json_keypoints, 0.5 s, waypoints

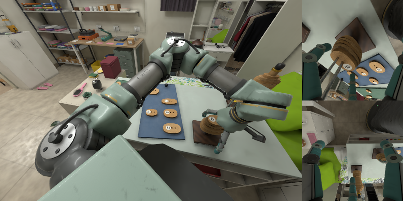R 465 -369 431, 0 0 -100, 0 100 0, 142, tips 0 -82 147, 71 41 147, -71 41 147. L 467 0 138, 30 14 -95, -88 -36 -33, 142, tips 0 112 126, 57 -33 146, -57 -33 146. Base. Head 43 45. Camera 86 54 547, 51 48 -71, 68 -73 0
{"right": {"points": [465.6, -369.4, 550.6, 465.2, -450.1, 430.4, 465.3, -288.0, 430.8], "thumb": [0.0, -81.8, 146.7], "index": [70.7, 40.8, 146.7], "middle": [-70.7, 40.8, 146.7]}, "left": {"points": [431.7, -16.1, 251.6, 396.3, -28.4, 111.8, 538.3, 29.3, 164.7], "thumb": [0.0, 111.9, 126.1], "index": [57.0, -32.7, 146.4], "middle": [-56.7, -32.9, 146.3]}, "base": [0.0, 0.0, 0.000], "head": [0.751, 0.785]}

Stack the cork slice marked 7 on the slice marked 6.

{"right": {"points": [465.3, -368.7, 550.8, 465.0, -449.6, 430.7, 465.1, -287.5, 430.9]}, "left": {"points": [377.5, 52.8, 324.0, 340.1, 24.0, 187.1, 471.7, 108.6, 229.3], "thumb": [0.0, 111.8, 126.1], "index": [57.4, -33.2, 146.4], "middle": [-56.4, -32.6, 146.4]}, "base": [0.0, 0.0, -0.001]}
